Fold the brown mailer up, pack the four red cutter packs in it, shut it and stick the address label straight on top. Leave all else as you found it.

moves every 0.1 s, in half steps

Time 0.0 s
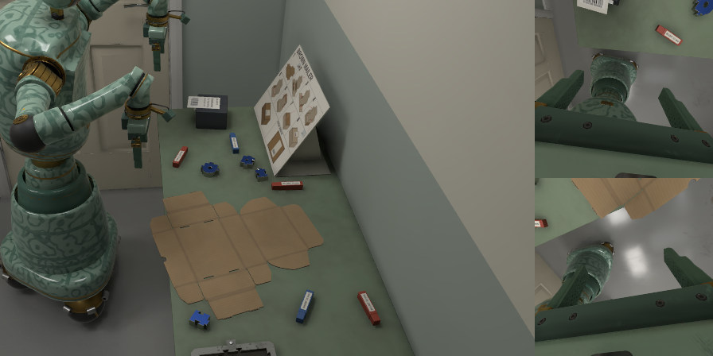C538 R435756596501600500504500400110e373722564 L434739699500600501504500400110e416689768

R498498501
R498492501 L498494501e493486499
R497480499e500490500 L496478500e480462497
R496464500499500498500e498478501 L494462501499500498500e472444494
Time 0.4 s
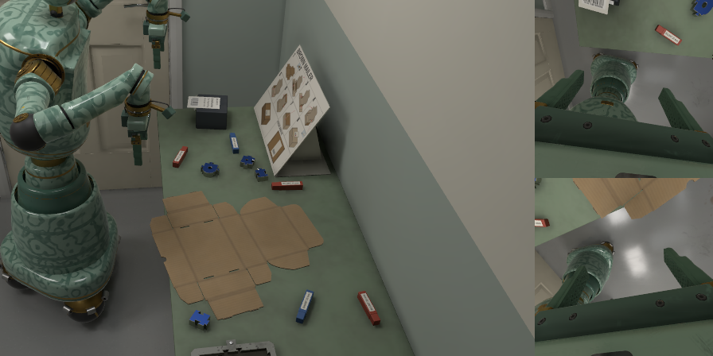C538 R435753596501600500505500400110e373721564 L434736699500600500504500400110e414686768

R496452500e499466503 L495450498e471440493
R497448499e502464504 L497450499e477446492
R500454500e502462504 L501454502e480450492
R500462500e499462503 L501462502e486458494
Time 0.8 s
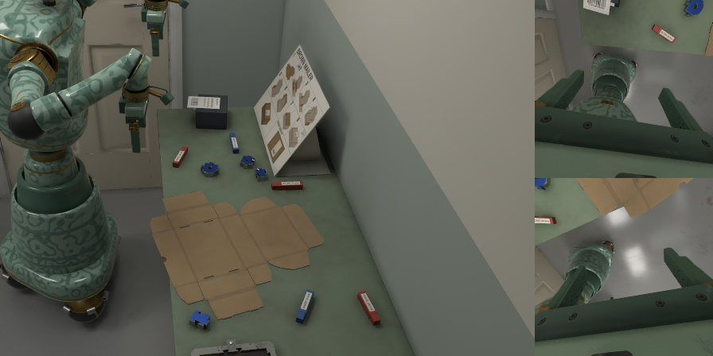C538 R435742596501600500504500400110e373713565 L434725699501600500504500400110e409673766

R500462500e499464503 L500462500e488460495
R500462500e499462503 L500462500e490460494
R501470502e499464503 L502470499e493462495
R501484502e501476502 L503484501e495474496
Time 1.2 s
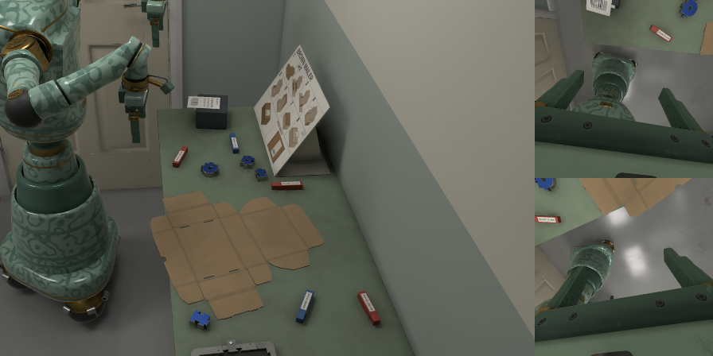C538 R435735596501600500505500400110e373705565 L434718699501600500504500400110e406664765

Re502494499 L501496502
R502500499501500502500
hold
R498496501
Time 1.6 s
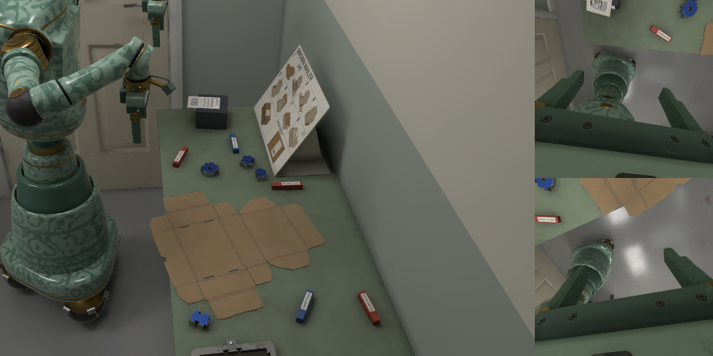C538 R435735596500600500504500400110e374704566 L434718699501600500504500400110e406663765

hold
B500499500
L500500500 B500496501
B500493502
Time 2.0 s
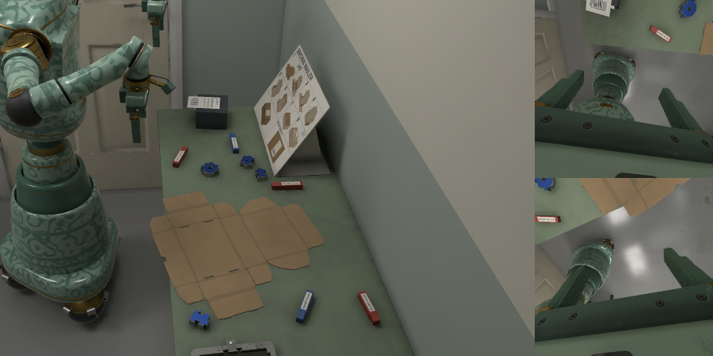C538 R435735596500600500505500400110e374704565 L434718698501600500504500400110e406663765

B501489503
B501485504
B501482506
R499500498 B501479507
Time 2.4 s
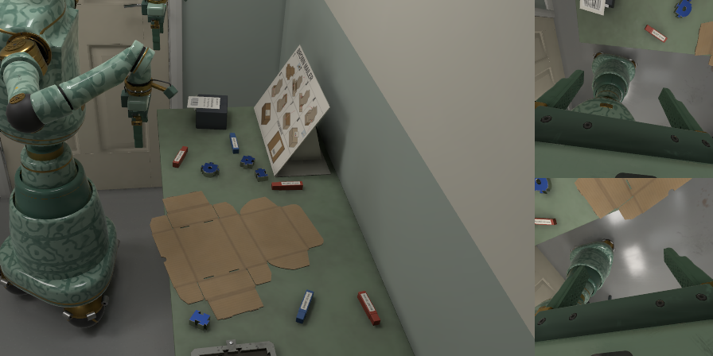C538 R438735590500600500506500400110e376704559 L435718693501600500506500400110e406663759

B501475507
B502472508
B502469509
B502466510
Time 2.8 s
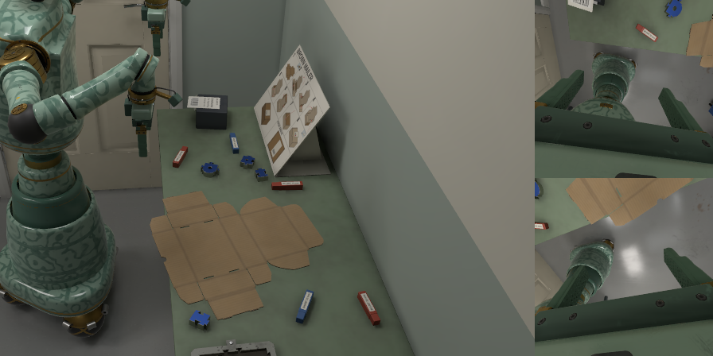C538 R442735580500600500509500400110e381704548 L437718682501600500508500400110e406663749

B502463510
B502460511
B503458512
B503455513
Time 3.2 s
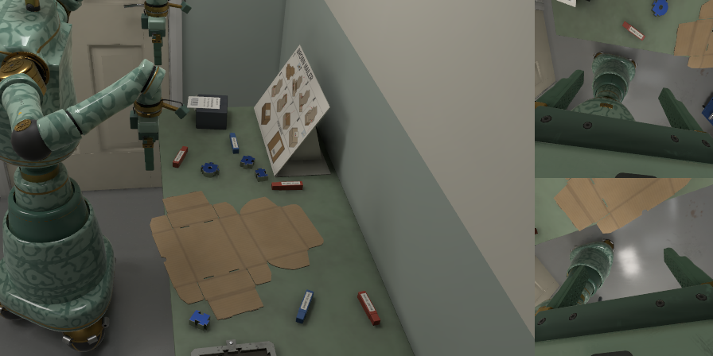C538 R448735566500600500512500401110e388704533 L439718668501600500512500401110e406663734

B503453513
B503452514
B503450515
B503448515
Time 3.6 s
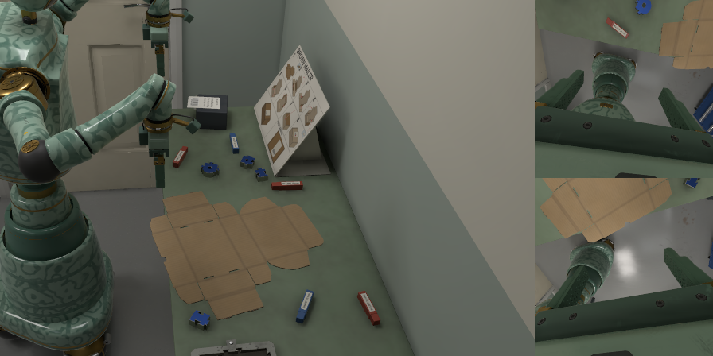C538 R456735550500600500517500401110e397704514 L442718651501600500516500401110e406663716

B504446515
B504446515
B503445516
B503444516
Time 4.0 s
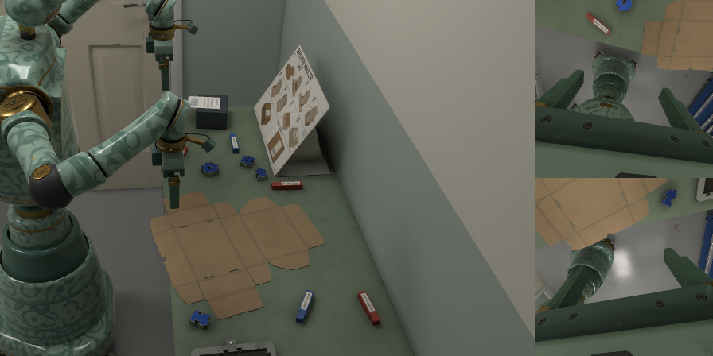C538 R466735532500600500521500402110e409704493 L447718633501600500521500402110e408663696

B504444516
B504445516
B504444516
B503444516
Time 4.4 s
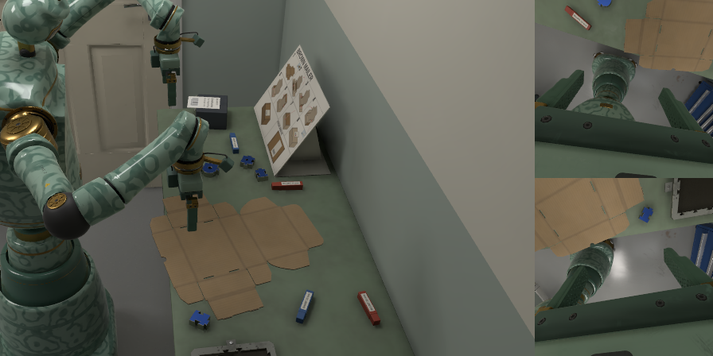C538 R477735514500600500526500404110e422704473 L454718614501600500526500403110e411663675

B503445516
B504446516
B504446515
B503448515
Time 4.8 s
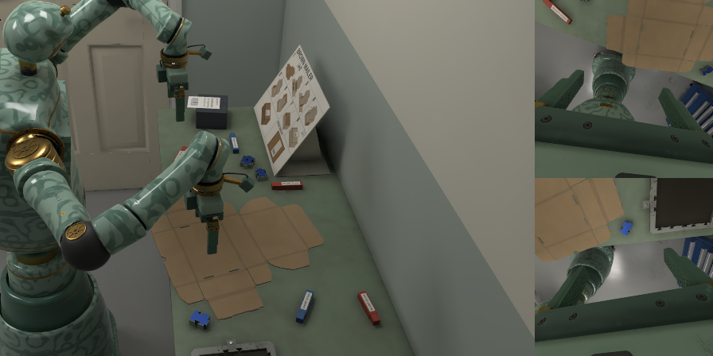C538 R488735497500600500531500405110e435704453 L460718595501600500530500405110e415663654

B503450514
B503452514
B503454514
B503456513
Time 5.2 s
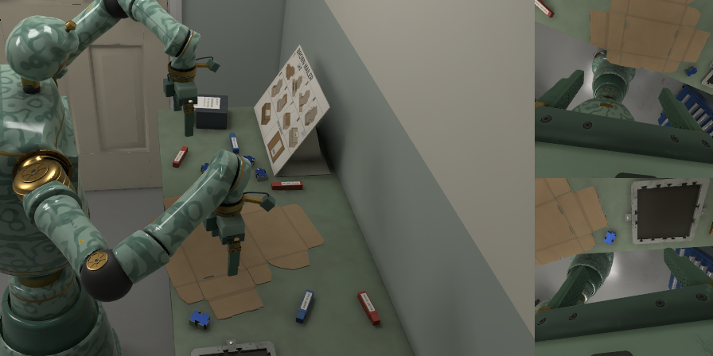C538 R499735483500600500535500406110e448704436 L467718580501600500535500406110e419663637

B503457512
B502460511
B502463510
B502466510
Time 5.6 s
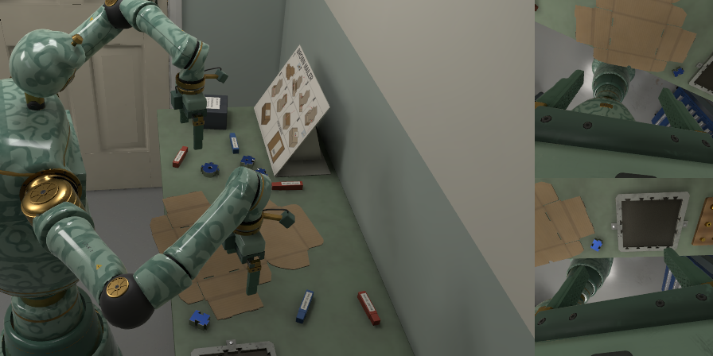C538 R508735471500600500538500408110e460704423 L473718567501600500538500407110e423663622

B502468509
B502472508
B502475507
B501478506
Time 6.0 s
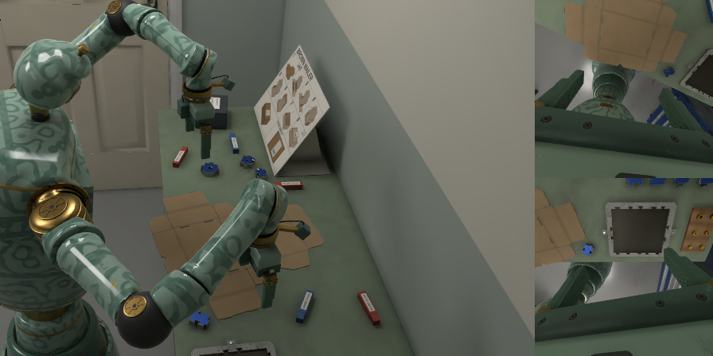C538 R515735463500600500540500409110e468704413 L477718559501600501540500408110e427663611

B501481506
B501485505
B500488503
B500492502
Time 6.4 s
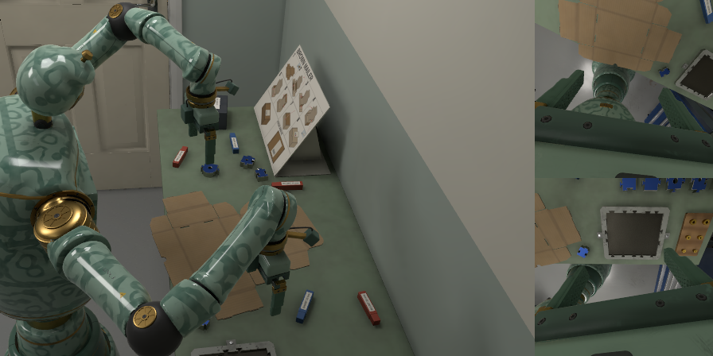C538 R519735459500600500542500409110e473704408 L480718554501600500541500409110e428663606

B500496501
hold
hold
hold
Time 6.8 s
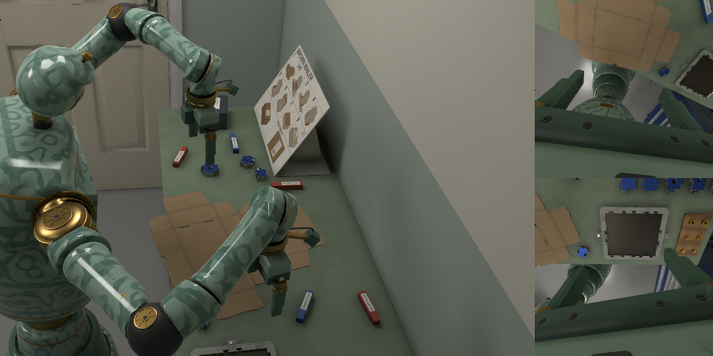C538 R519735459500600500542500409110e473704408 L480718554501600500541500409110e429663605

hold
R487522539502500492500 L495530534503500494500
R472542580506500486500 L492560570505500488500
R467550599509500482500 L491570586506500486500
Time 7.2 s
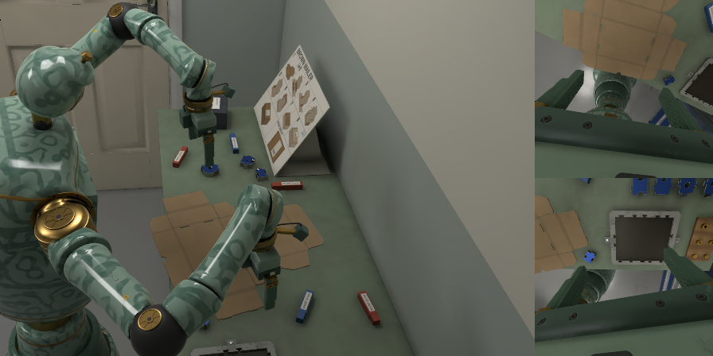C538 R515741470507600503541500409110e474705408 L479727563506600503541500409110e427666612

R468550598509500482500 L490568584508500485500
R467550592509500484500 L489568578508500485500
R467548592511500483500 L491568577506500486500
R467550595510498481500 L493568581506500486500
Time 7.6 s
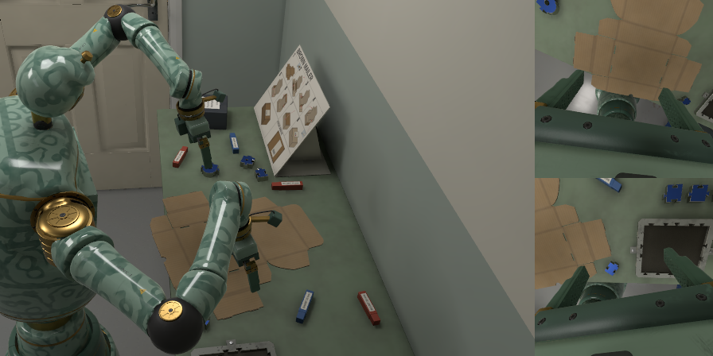C538 R509752490520597509541500409110e480708414 L477742581518598508541500409110e420674628

R467550597509498482500 L491568582509498486500
R467550597509500482500 L490568580509498486500
R468550594510500481497 L492568579508500485500
R467550595511500483500 L491568582506500486500
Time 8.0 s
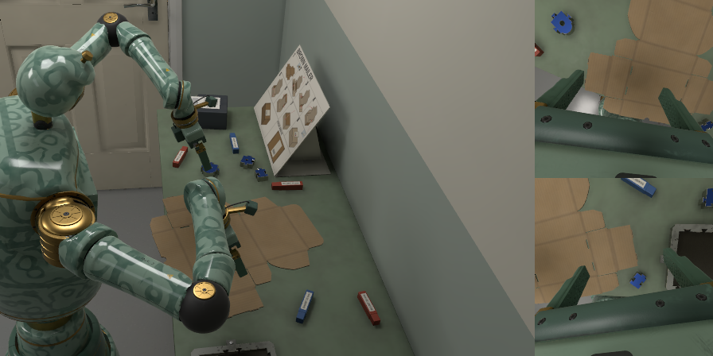C538 R502763511533593515541500409107e491713429 L475758599529595513541500409110e412686640

R467548595509500484500 L491568582506500486500
R467548595509498482500 L490568580508500485500
R467550595510498481500 L491562573509500486500
R468548594510500481500 L495536546504500491500
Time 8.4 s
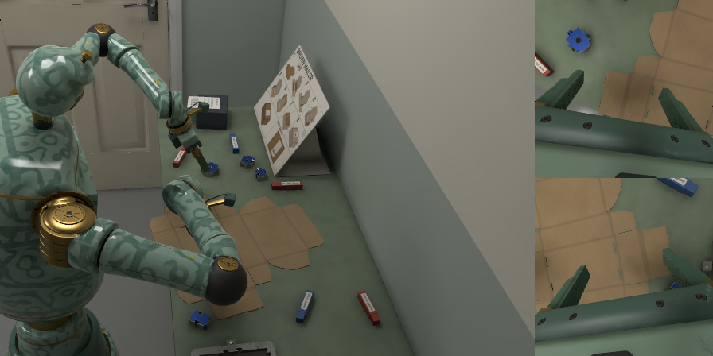C538 R495774532545587521542500409107e499721451 L473772615538591517541500409110e401699649

R468548594509500482500 L497510515
R468548594509500482500
R469544587509498482500
R479526554507498487500
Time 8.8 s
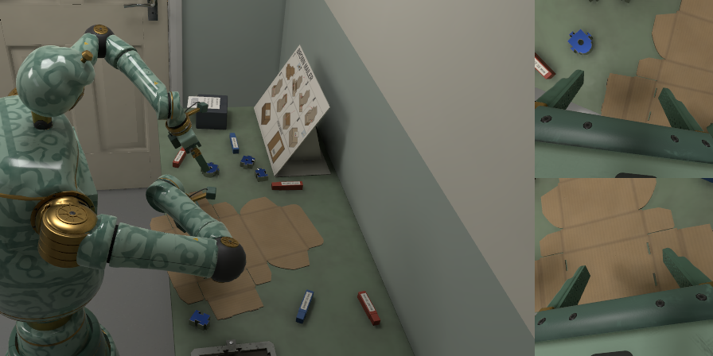C538 R489784551555580525542500409107e498731475 L473773616539591517541500409110e399700650

hold
R498500501 L501498497
hold
R500504500 L506502499500500500492
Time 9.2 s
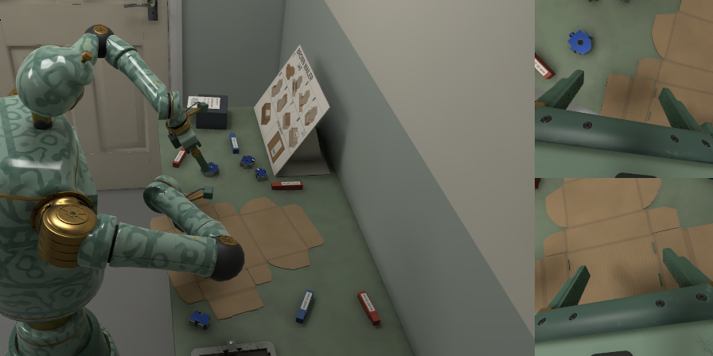C538 R488785552556579526542500409107e497733478 L474772616539591517541500409110e400700650

R499526498e497510499 L535514497498500501500
R499550498 L564526493496500502491
R499560498 L578532490495500503500
R498560496500502500500 L581532491494500501492
